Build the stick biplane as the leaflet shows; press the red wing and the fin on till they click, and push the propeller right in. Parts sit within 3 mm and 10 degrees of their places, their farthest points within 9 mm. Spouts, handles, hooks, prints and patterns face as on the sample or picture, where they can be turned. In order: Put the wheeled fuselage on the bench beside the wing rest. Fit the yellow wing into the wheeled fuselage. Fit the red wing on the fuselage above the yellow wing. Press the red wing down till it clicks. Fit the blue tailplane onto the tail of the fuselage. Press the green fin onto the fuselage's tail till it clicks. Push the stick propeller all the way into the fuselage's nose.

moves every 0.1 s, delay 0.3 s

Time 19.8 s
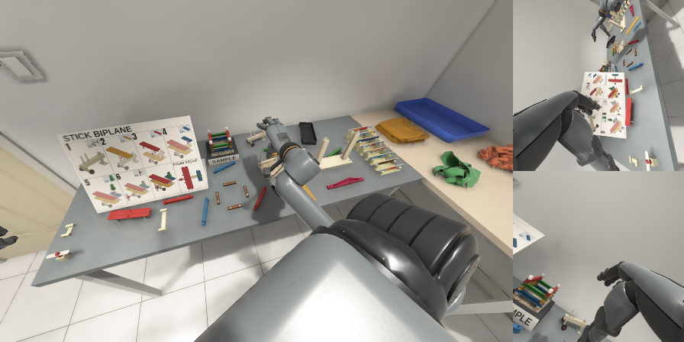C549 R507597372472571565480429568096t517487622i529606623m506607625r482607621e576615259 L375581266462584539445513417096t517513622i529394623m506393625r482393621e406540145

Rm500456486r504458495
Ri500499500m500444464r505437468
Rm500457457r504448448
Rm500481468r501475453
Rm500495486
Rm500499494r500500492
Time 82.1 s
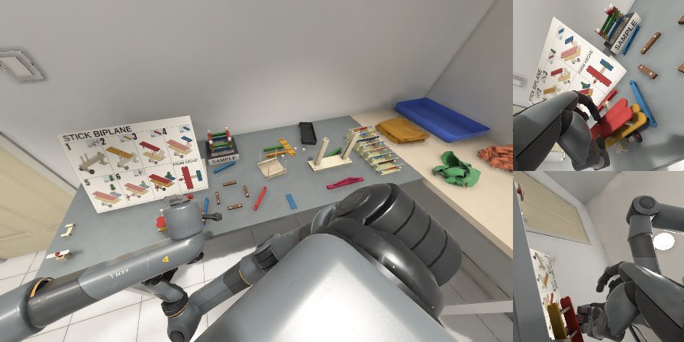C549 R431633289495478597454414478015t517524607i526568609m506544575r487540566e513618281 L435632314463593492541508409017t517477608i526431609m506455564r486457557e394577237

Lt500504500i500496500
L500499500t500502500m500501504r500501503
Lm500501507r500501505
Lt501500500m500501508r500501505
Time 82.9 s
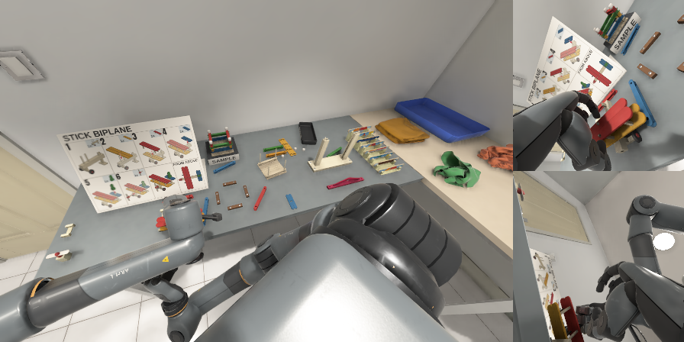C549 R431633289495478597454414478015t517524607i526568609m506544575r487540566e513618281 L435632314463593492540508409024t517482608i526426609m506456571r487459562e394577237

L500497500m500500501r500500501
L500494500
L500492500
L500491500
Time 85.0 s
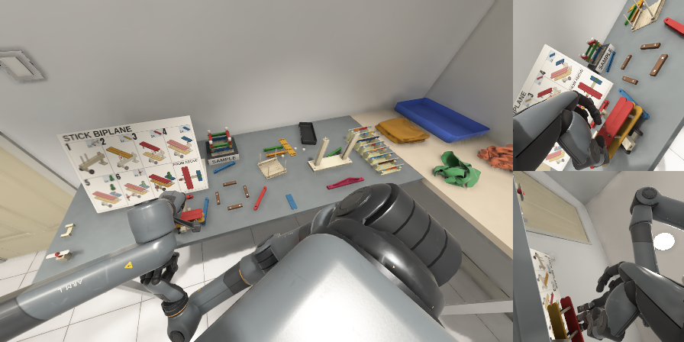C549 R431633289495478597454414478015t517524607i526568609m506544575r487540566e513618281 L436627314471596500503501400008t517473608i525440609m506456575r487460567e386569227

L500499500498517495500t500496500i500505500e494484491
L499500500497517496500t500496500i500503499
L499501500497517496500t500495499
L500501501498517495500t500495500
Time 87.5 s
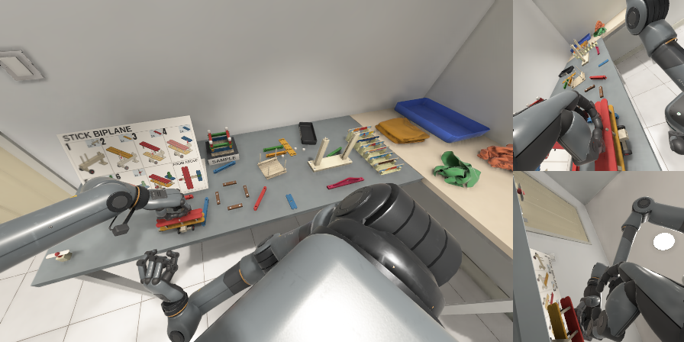C549 R431633289495478597454414478015t517524607i526568609m506544575r487540566e513618281 L436631316500600500415500447000t517461607i524450609m506456569r487459561e384552228

L500513499t502486494i499512493m500500499r500500499
L500514499t503484493i499514491m500500497r500500497
L500515499
Lm500500497r500499497
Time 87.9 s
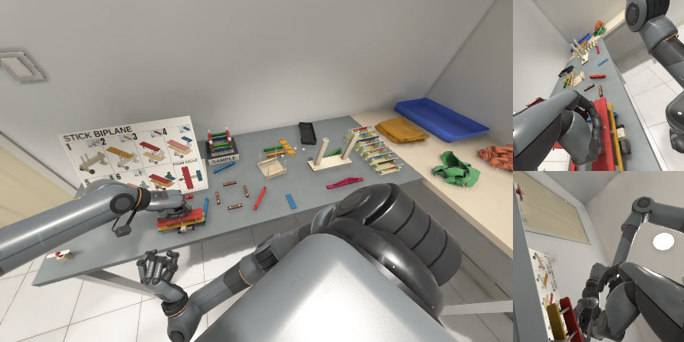C549 R431633289496478597454414478015t517524607i526568609m506544575r487540566e513618281 L436633316500600501416501446000t517461605i524451607m506456569r487459561e383553229

Lm500500497
Lm500499498r500499498
Lm500499498
hold
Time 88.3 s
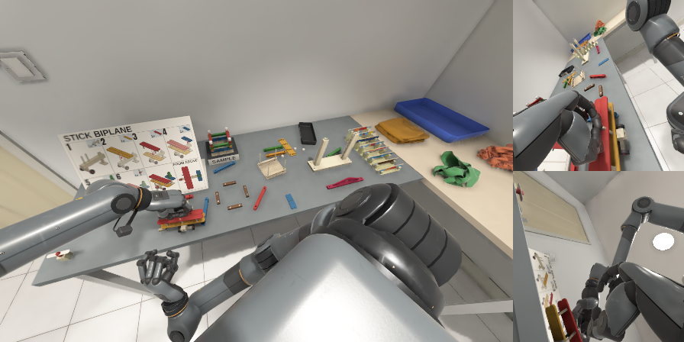C549 R431633289496478597454414478015t517524607i526568609m506544575r487540566e512618281 L436633317500600501416501446000t516459605i524452606m506456566r487458558e383554229

hold
L499512498
L499510498
L499506498e500496501
L499501498e500494501
L499495498e499495498
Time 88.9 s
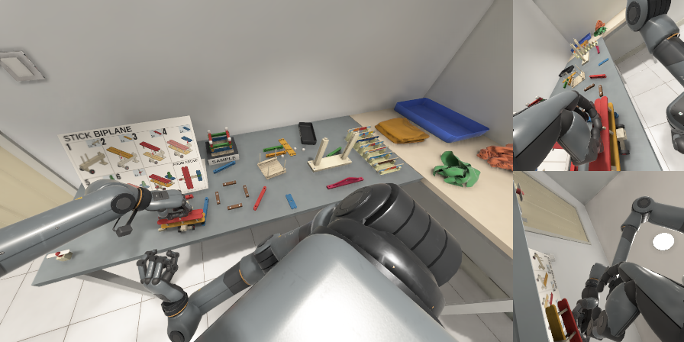C549 R431633289496478597454414478015t517524607i526568609m506544575r487540566e512618281 L436633317500600501416501446000t516459605i524452607m506455563r486457557e384554229

L500488499
L500481500t504490495i499509494
L500478500t504491496i499508495m500500501r500500501
L501481500m500500502
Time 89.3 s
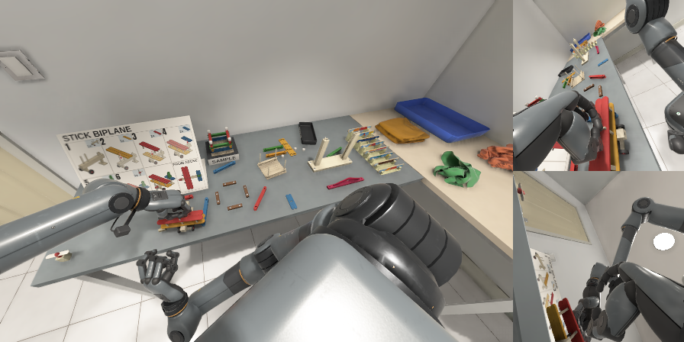C549 R431633289495478597454414478015t517524607i526568609m506544575r487540566e513618281 L436632315500600500416500446000t515458606i524452607m506455563r486457557e384552228

L500486500r500501502
L500493500t504492496i500506495m500501502
Li500506496
Lt503494497i499505496m500500498r500499498
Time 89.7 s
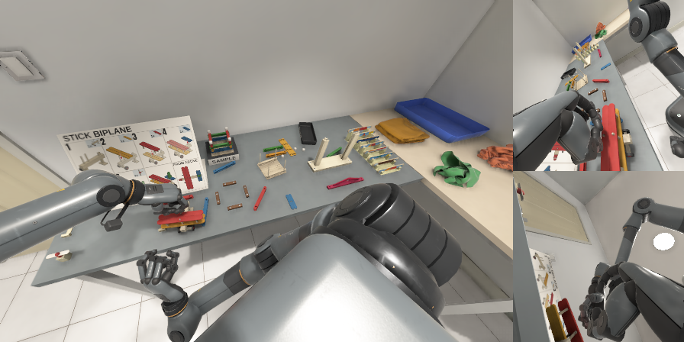C549 R431633289496478597454414478015t517524607i526568609m506544575r487540566e513618281 L436624316500600500416500446000t515458606i524452608m506455565r486457557e383549227

Lt503496498i500504497
L500500500t502500500i500500499m500500497
Lt501501500i500499500m500499500
R501500500500501500500 L499500500m500500502r500501502
R506500501499502501500 L496500499500498499500t500503500i500496500m500500504r500501503
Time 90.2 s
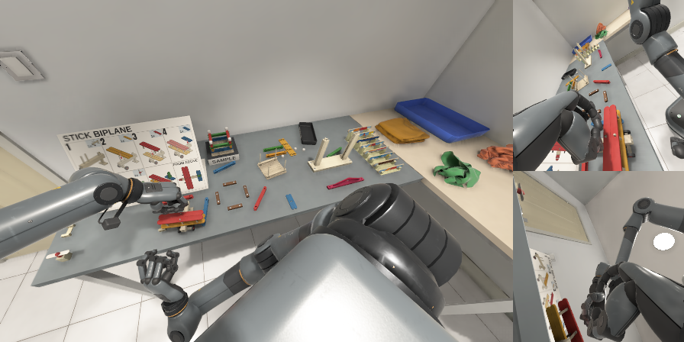C549 R431633289495478597454414478015t517524607i526568609m506544575r487540566e513618281 L436622316500600500416500446000t515458606i524451608m506456565r487458557e383548226

R513499502497503501500 L491501498500496498500t500509501i501490501m500500506r500501505
R524499505495505500500 L483501497499492497500t500512501i501486501m500500506r500501505
R534499508494507500500e534510502 L476502496498489496500t501510501m500500506r500501506
R542500513492510499500e546512493 L471503494498486495500t501506500m500500505r500501505
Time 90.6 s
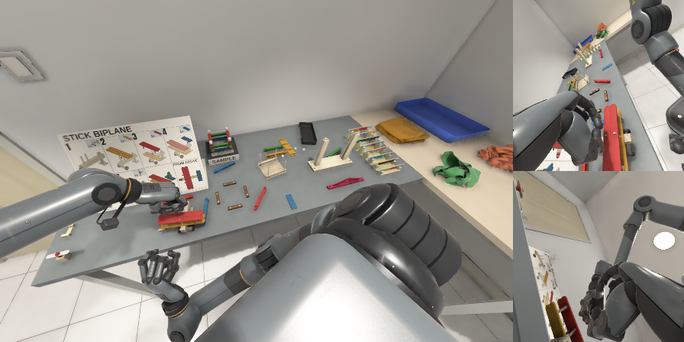C549 R433633289497479598455413480015t517524607i526568609m506544575r487540566e513618281 L435622315501600500417501445000t516461607i524447608m506456566r487458559e383548226

R547500518490512498500e553511486 L467503493499484494500t501502500m500501504r500501504
R548500523489513497500e554508481 L466504492498483493500
R547500526489513496500e550504480 L466504492498484493500
R545501529489513496500e546499476 L466505492498484493500t500499500i500501500
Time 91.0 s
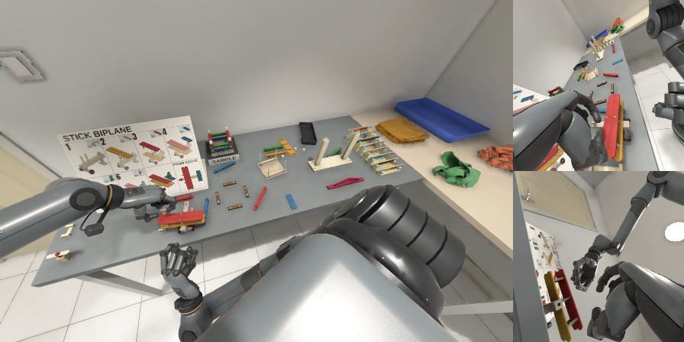C549 R448633294509491599452412496015t517524607i526568609m506544575r487540566e527622281 L425624313508600498428505431011t517472608i526435609m506456573r487460565e381548219

R544501530489513495500e541496472 L467505492498484493500
R544500531489513495500e537494478 L467505491498483493500
R543498532488513495500 L467505491498483493500
R542497533487513495500 L464506491498484493500
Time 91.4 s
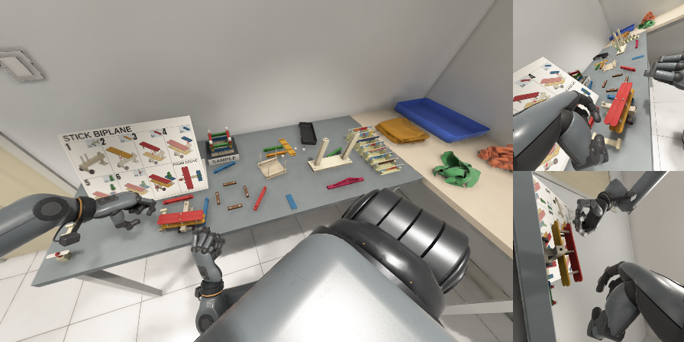C549 R469634306528507596449417521015t517524607i526568609m506544575r487540566e550624273 L410625310519598499448509415010t517472608i526435609m506457575r487460567e379549209

R541497533487512494500 L463507491498484494500e500501487
R538495533486510494500 L462506490498483494500e500498488
R535494533485509495500 L462506489498483494500e500499488
R532492533484508496500 L460507488498483494500e500502489
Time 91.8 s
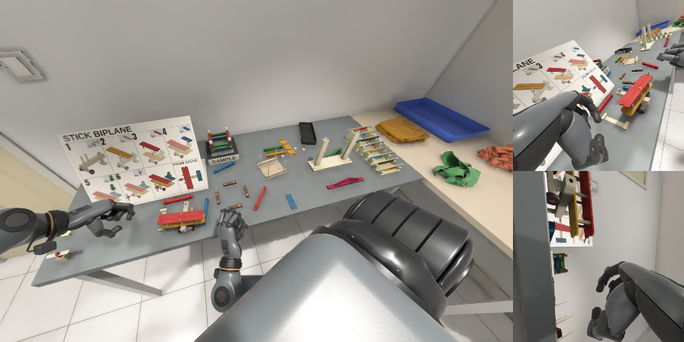C549 R488633320546521586449427545015t517524607i526568609m506544575r487540566e564621266 L396628306529596502471511405009t517472608i526436609m506457575r487460567e379550202

R529490532483506496500 L459506488498484494500
R525489530482504497500 L458506486498484494500
R520487528481502498500 L458506485498483494500
R514485525481499498500 L458506484499483494500
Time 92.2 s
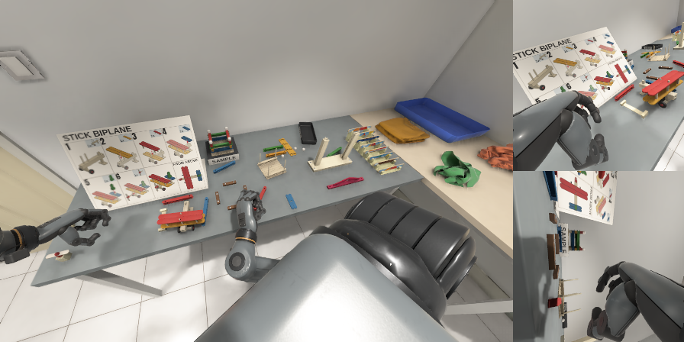C549 R503630334558536573451444567015t517524607i526568609m506544575r487540566e574617265 L379630302537593508497509400009t517472608i526436609m506457575r487460567e379550197

R508483521482496499500e500498504 L459506483499483494500e501503495
R503482517483494500500e498499507 L459506483499483494500e501502496
R499481514483493501500e494502509 L460506483499484494500e501503497
R496483511484491501500 L466506484499486494500
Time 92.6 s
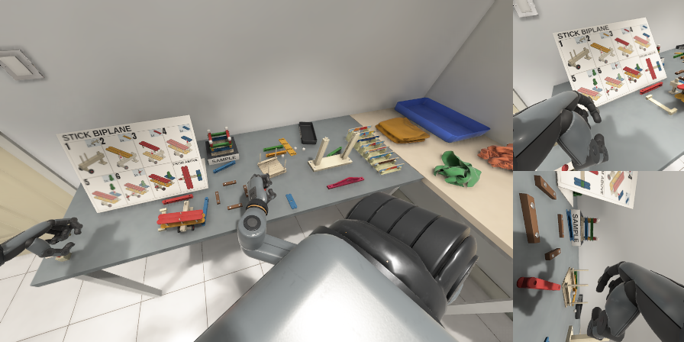C549 R511625345561552560450466580015t517524607i526568609m506544575r487540566e577615264 L361632295543589516523506403009t517472608i526436609m506457575r487460567e380552193

R494486510485490500500 L472505486499488495500
R495490511485489499500 L480504490500491497500
R496493512485489498500 L488502494500494498500
R497497512485489497500 L495501497500497499500
